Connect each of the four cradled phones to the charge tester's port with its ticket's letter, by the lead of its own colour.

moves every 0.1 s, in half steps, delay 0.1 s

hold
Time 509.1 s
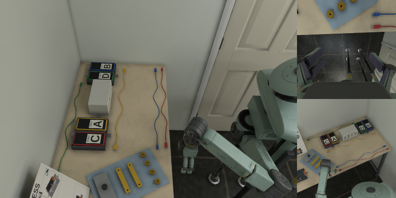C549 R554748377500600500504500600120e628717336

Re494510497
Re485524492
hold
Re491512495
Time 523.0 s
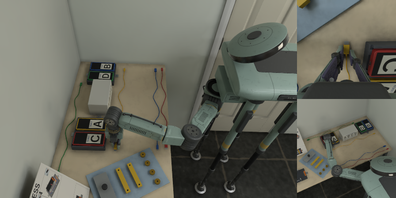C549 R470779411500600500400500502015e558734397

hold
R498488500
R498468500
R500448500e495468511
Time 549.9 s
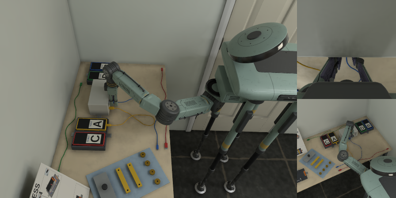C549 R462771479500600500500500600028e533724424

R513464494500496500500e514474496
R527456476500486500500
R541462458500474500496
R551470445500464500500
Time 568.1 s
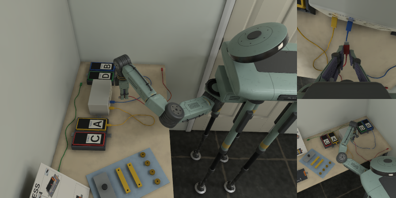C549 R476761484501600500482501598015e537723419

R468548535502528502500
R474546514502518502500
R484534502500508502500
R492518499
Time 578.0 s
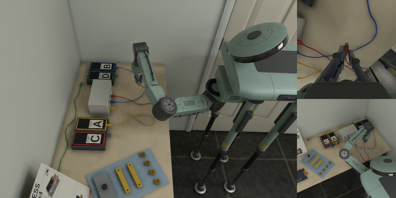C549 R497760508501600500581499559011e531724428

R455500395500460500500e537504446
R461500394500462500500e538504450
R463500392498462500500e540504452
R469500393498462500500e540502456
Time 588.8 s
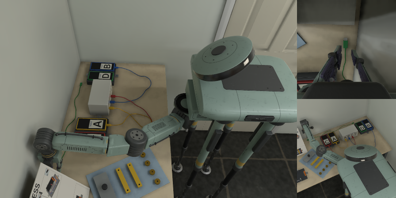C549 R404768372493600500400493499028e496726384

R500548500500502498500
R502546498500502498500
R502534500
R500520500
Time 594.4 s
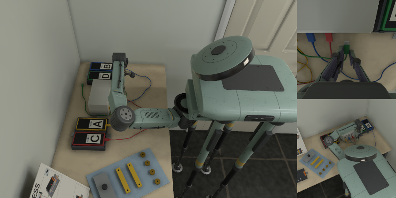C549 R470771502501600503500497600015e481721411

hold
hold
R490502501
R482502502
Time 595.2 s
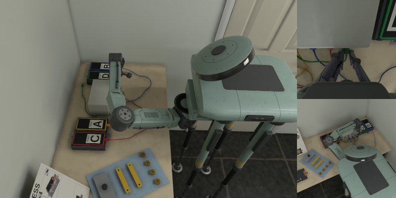C549 R466771502500600503500497600015e480722412

R486500500
R486498500500500502500
R486500500e503492504
R484500500
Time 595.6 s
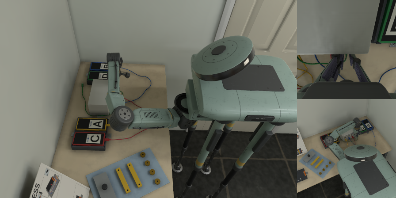C549 R463771502501600503500497600015e480723412

R482500500
R482500500
hold
hold
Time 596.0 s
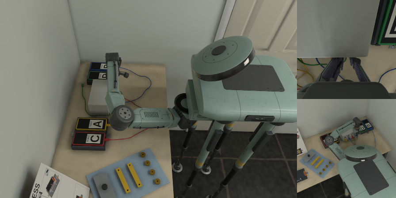C549 R462771502501600503500497600015e480722413

R494500501
R498500500501498504513
R500500500
hold
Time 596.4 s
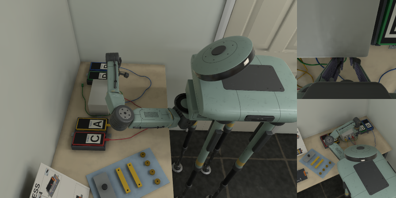C549 R462771502501600503499497600016e480722412

hold
hold
hold
hold
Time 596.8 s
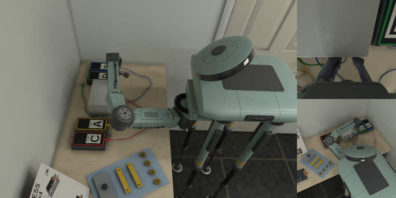C549 R462771502500600503499497600028e480722412

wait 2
R504484499
R510464501500502500500
R514440502500510500500
R514428502498518500496e508470513
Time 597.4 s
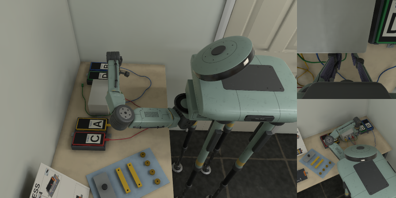C549 R463767502500600504500496600028e480720412

R509420505498528500500e507468521
R497420510498534500500e504474528
R468438515500538500500e493488539
R440460518500540500500e486502544
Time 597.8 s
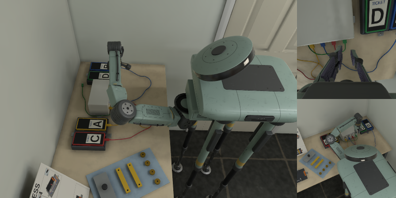C549 R465751503500600503518497598024e482715416

R422482519498542500500e481512551
R416496520498540500500e481516553
R412502520498540500500e483516555
R412504518500540502500e486512556
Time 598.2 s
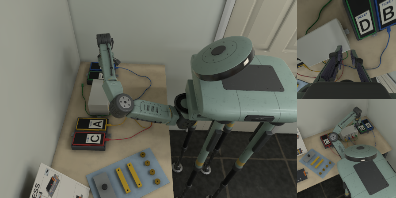C549 R450746507501600502546498589024e478716426

R412502518500542502500e490510560
R414502520500540502500e493508566
R412502522499540504500e497506577
R412504520499540504500e502504585
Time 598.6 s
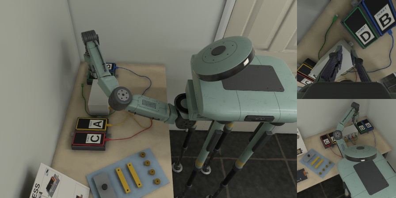C549 R432745511502600501570497571024e476718440

R412512518499540504500e507506594
R420526517501540504500
R435550515501540504500
R451568511499540504500
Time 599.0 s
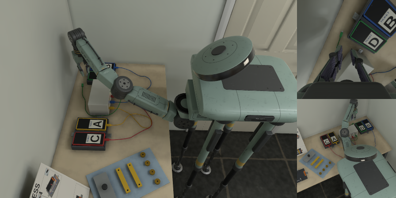C549 R415748515502600501588498548024e477720460

R470576504499540504500
R484570502501536504500
R494556499500526502500
R498540500500518500500
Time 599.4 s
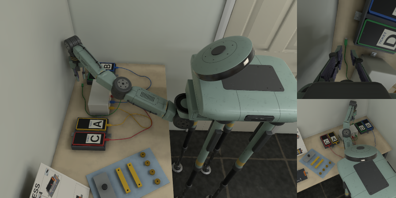C549 R408762516500600500598500522024e475728462

R498520500
hold
hold
hold
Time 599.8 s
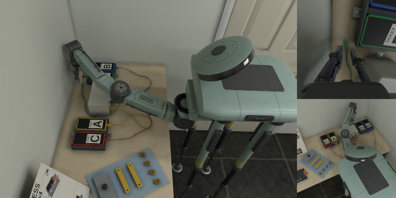C549 R407768516500600500599500514024e474731460

R500518500500498502500e496502484
R500536498500496502500
R500548498500496500500
R500546500
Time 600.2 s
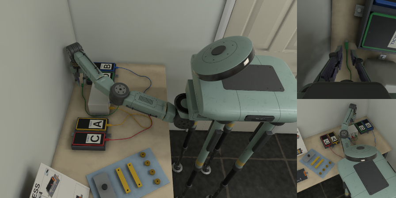C549 R407772516499600500599501515024e473732457

R500536500500498500500
R500520498
hold
R500504500
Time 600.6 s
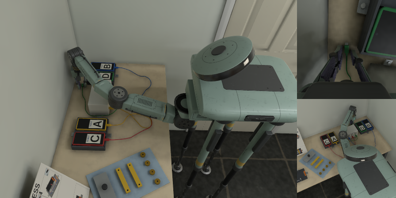C549 R407779516499600500599501516024e472736455

R500502500500500500476
hold
hold
R498502500
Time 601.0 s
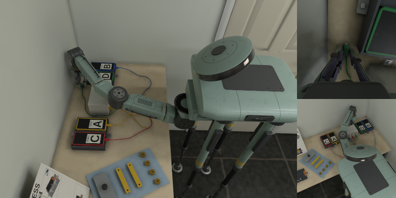C549 R408779516500600500599500516015e471736454

hold
hold
hold
hold
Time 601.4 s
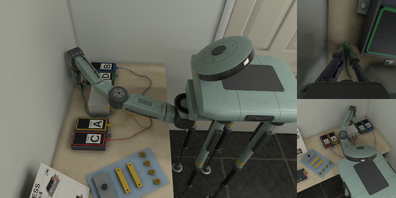C549 R407779516500600500599500516011e471736455

R502482500
R504462497
R507434495
R510418486e512454502
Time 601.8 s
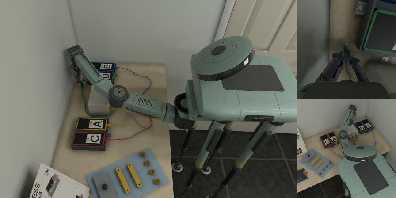C549 R408774515499600500599501517011e472734455

R517422461
R522440428
R521466402500496498500
R518486393500494498500e505496386
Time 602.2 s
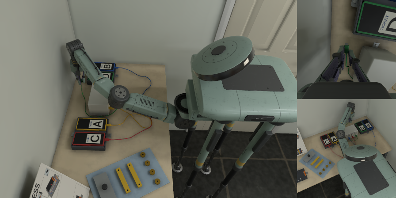C549 R412759505499600500599501517011e473726447

R511498387500492498500e509496392
R506500384500492498500e516500397
R502502385500488498500e519504406
R503502389500486498500e522506414
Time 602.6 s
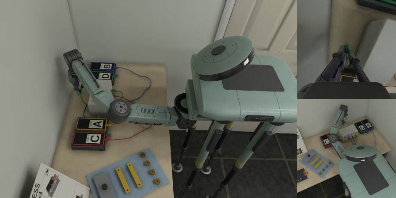C549 R414758482499600500597501522011e475726424

R503502389500484498500e525504420
R507500388500482498500e532500421
R519500390500478500500e543482417
R539500402500476500500e556478411
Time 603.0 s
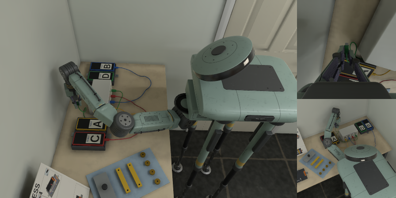C549 R415758458500600500594500535011e481726407

R569500426500476500500e557486415
R592502451500474498500e562494419
R606502477500472498500e561494429
R610502495500470498500e559490441
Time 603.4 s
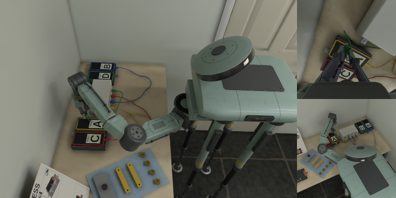C549 R430759444499600500586501552011e494723388

R611502503500470498500e556488452
R613504503500470498500e558488456
R611502503502470498500e559488460
R612502507501470496500e558484466
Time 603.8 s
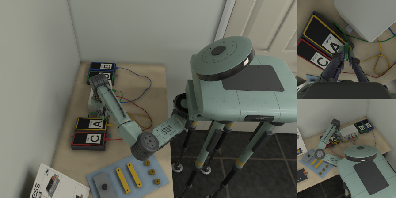C549 R454759444498600499573502569011e507721376

R608502521501470496500e539492476
R602504538500470498500e523490491
R582506565500470498500e498474514
R561508589500468498500e465470539
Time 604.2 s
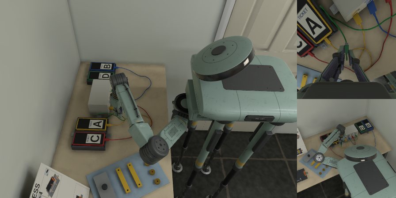C549 R476760449499600499556501583011e516718371

R533508607502470498500e430482560
R511510611502470500500e403510574
R500510617502470500500e399512589
R497510613502472500500e412510593
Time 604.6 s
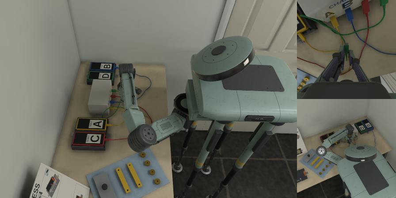C549 R482762471500600499536501593011e504715382

R498508617502474502500e423502601
R497508613502476502500e431510602
R499508613502478502500e438514607
R499510613502480502500e454502607
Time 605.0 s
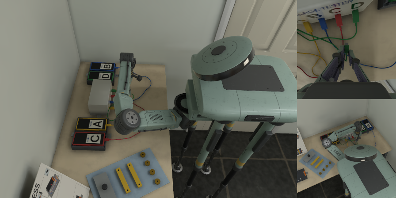C549 R481764495500600499518501598011e487716403

R498510615502484502500e459508613
R497508613502486502500e463520612
R489512611502488500500
R480514602502490500500
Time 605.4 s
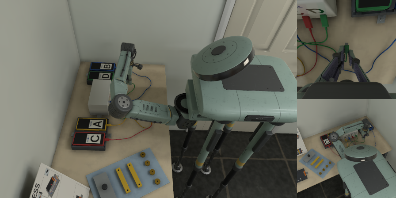C549 R481766518500600499506501600011e477718427

R462516576502492502500
R446520546502494502500
R446518520
R458512506e499504504
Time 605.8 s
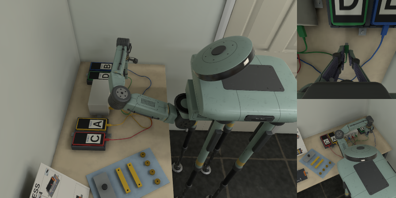C549 R472770532501600499500501600011e475721442

R478504501e500500500
R492500499500500502500e500500498
Re500498500
hold
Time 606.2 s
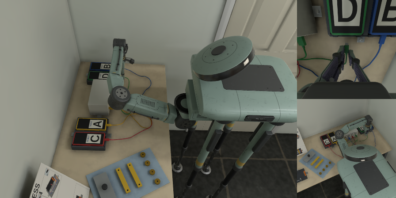C549 R468771532500600500500500600011e474723443

R498500500
R490500501
R482500500500498500500
R480500501
